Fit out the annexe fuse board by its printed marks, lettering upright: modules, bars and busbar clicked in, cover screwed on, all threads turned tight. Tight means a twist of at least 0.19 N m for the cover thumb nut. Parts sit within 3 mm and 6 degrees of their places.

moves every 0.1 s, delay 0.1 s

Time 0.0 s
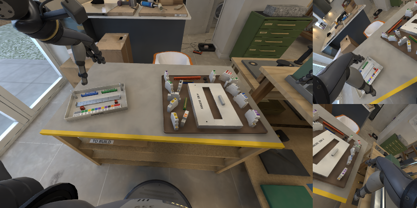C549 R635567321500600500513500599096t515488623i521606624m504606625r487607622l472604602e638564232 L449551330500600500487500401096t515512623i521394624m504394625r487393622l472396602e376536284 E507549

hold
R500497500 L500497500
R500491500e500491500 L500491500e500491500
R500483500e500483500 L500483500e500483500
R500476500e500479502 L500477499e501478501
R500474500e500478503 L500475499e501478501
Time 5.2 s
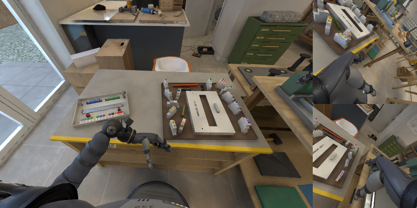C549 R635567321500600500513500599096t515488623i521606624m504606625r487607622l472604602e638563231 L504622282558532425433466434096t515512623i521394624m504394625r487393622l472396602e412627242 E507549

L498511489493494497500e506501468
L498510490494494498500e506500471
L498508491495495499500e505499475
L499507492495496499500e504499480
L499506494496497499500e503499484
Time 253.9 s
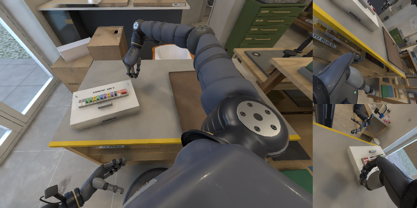C553 R466602380500600499458499409017t515531624i524563625m506564625r490543556l478542551e532547354 L467629262598518509516458411096t515512623i521394624m504394625r487393622l472396602e451625161 E457553

R472507491501479500500
R482507495501487500500
R493504498
hold
hold
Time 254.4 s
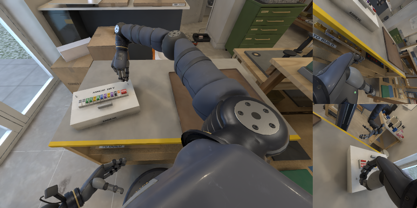C553 R458605377500600499479499402017t515531624i524563625m506564625r490543556l478542551e517549351 L467629262598518509516458411096t515512623i521394624m504394625r487393622l472396602e451625161 E457553

R500499501500500500500
hold
hold
hold
R500506500
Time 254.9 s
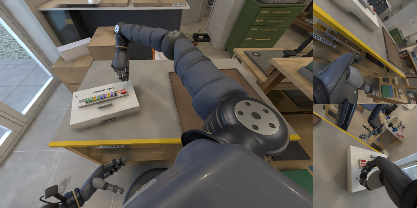C553 R458605377500600499479499402017t515531624i524563625m506564625r490543556l478542551e516549351 L467629262598518509516458411096t515512623i521394624m504394625r487393622l472396602e450625162 E457553

R500512501
R500513500e497504500
R500511500e497503500
R500508500e497503500
R500506500
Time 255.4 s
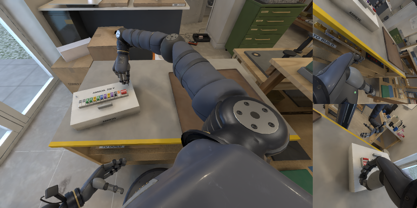C553 R458611378500600499479499402017t515531624i524563625m506564625r490543556l478542551e515552351 L467629262598518509516458411096t515512623i521394624m504394625r487393622l472396602e451625162 E457553

R500504500
R500504500
R500503500
R500503500
R500502500
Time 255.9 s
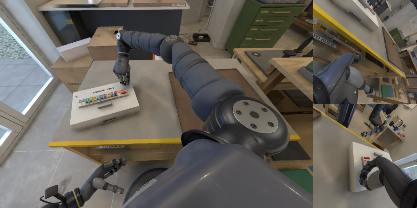C553 R458613378500600499479499402017t515532624i524563625m506564625r490543556l478542551e515553351 L467629262598518509516458411096t515512623i521394624m504394625r487393622l472396602e451625162 E457553

hold
hold
R500502499
R500503500
R500503500
R499502500499504500500
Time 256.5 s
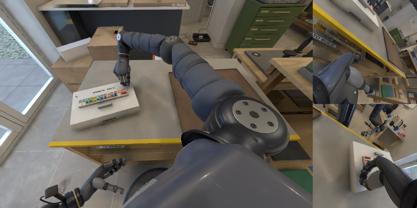C553 R458614378500600499479499402017t515531624i524563625m506564625r490543556l478542551e515553351 L467629262598518509516458411096t515512623i521394624m504394625r487393622l472396602e450625161 E457553

R500502500500524500500
R500502499501545500500e560492512
R500502499501555501500
R500502499500556501500e562488502 Le500500500
R500502499500551501500
